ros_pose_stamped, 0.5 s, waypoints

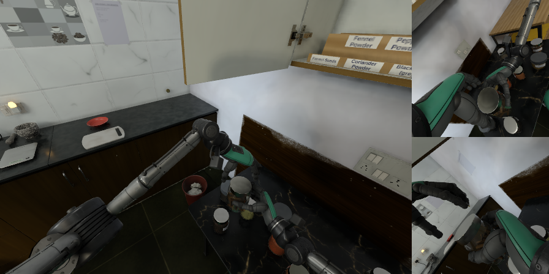R 436 -125 1030, 43 90 -8, 90 -43 2, 74, tips 14 2 124, 21 91 125, 4 91 125, -12 90 122, -28 89 109. L 434 -113 1114, 2 -4 -100, -6 100 -4, 90, tips 15 6 124, 21 -99 125, 4 -99 125, -13 -99 122, -27 -98 106. Base. Head 0 36. Camera 89 -1 1530, 81 0 -58, 0 -100 0
right_pose: {position: {x: 0.4357, y: -0.1249, z: 1.0305}, orientation: {x: -0.618, y: -0.396, z: -0.578, w: 0.356}}
right_gripper: {position: 0.0740}
right_thumb: {thumb_x: 0.0142, thumb_y: 0.0024, thumb_z: 0.1244}
right_index: {index_x: 0.0211, index_y: 0.0913, index_z: 0.1254}
right_middle: {middle_x: 0.0037, middle_y: 0.0913, middle_z: 0.1251}
right_ring: {ring_x: -0.0121, ring_y: 0.0903, ring_z: 0.1218}
right_little: {little_x: -0.0276, little_y: 0.0888, little_z: 0.1087}
left_pose: {position: {x: 0.4343, y: -0.1132, z: 1.1145}, orientation: {x: -0.028, y: 0.999, z: -0.021, w: 0.008}}
left_gripper: {position: 0.0902}
left_thumb: {thumb_x: 0.0153, thumb_y: 0.0061, thumb_z: 0.1244}
left_index: {index_x: 0.0210, index_y: -0.0992, index_z: 0.1253}
left_middle: {middle_x: 0.0042, middle_y: -0.0991, middle_z: 0.1248}
left_ring: {ring_x: -0.0131, ring_y: -0.0992, ring_z: 0.1216}
left_little: {little_x: -0.0274, little_y: -0.0979, little_z: 0.1057}
base: {forward: 0.0000, left: 0.0000, turn_left: 0.000}
head: {pan: -0.001, tilt: 0.620}

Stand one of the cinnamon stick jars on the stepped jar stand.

right_pose: {position: {x: 0.4409, y: -0.1992, z: 1.1103}, orientation: {x: -0.636, y: -0.361, z: -0.629, w: 0.262}}
right_gripper: {position: 0.0595}
right_thumb: {thumb_x: 0.0182, thumb_y: 0.0474, thumb_z: 0.1174}
right_index: {index_x: 0.0201, index_y: 0.0639, index_z: 0.1234}
right_middle: {middle_x: 0.0039, middle_y: 0.0783, middle_z: 0.1235}
right_ring: {ring_x: -0.0115, ring_y: 0.0822, ring_z: 0.1218}
right_little: {little_x: -0.0276, little_y: 0.0892, little_z: 0.1087}
left_pose: {position: {x: 0.4291, y: -0.0822, z: 1.1614}, orientation: {x: -0.286, y: 0.943, z: -0.164, w: 0.038}}
left_thumb: {thumb_x: 0.0154, thumb_y: 0.0065, thumb_z: 0.1239}
left_index: {index_x: 0.0210, index_y: -0.0990, index_z: 0.1252}
left_middle: {middle_x: 0.0042, middle_y: -0.0997, middle_z: 0.1248}
left_ring: {ring_x: -0.0130, ring_y: -0.0994, ring_z: 0.1216}
left_little: {little_x: -0.0277, little_y: -0.0992, little_z: 0.1051}
